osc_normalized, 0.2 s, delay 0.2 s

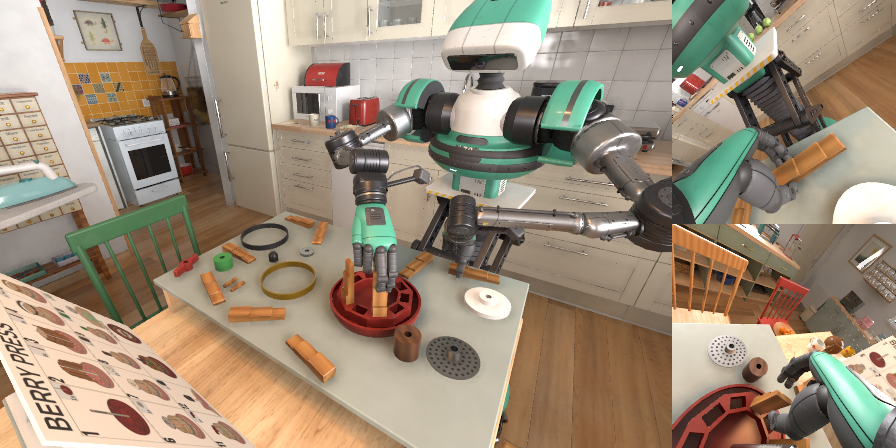R 580 70 233, 4 2 -100, 68 73 4, 40, tips 15 19 125, 24 74 126, 7 74 126, -10 40 65, -22 39 59. L 295 108 125, -1 -1 -100, 94 34 -1, 23, tips 15 -26 124, 24 -65 125, 7 -64 125, -10 -43 56, -22 -42 51. Base. Camera 978 359 595, -62 -64 -45, -71 71 -3

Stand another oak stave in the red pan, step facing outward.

[-0.008, 0.006, 0.080, 0.000, -0.013, 0.000, 0.16, 0.000, 0.000, 0.000, 0.000, 0.000, 0.000, 0.000, 0.000, 0.000, 0.000, 0.000, 0.000, 0.000, 0.000, 0.000, 0.000, 0.000, 0.000, 0.000, 0.000, 0.000, 0.83, 0.000, 0.009, 0.003, 0.000, 0.000, 0.000, 0.000, 0.000, 0.000, 0.000, 0.000, 0.000, 0.000, 0.000, 0.000, 0.000, 0.000, 0.000]
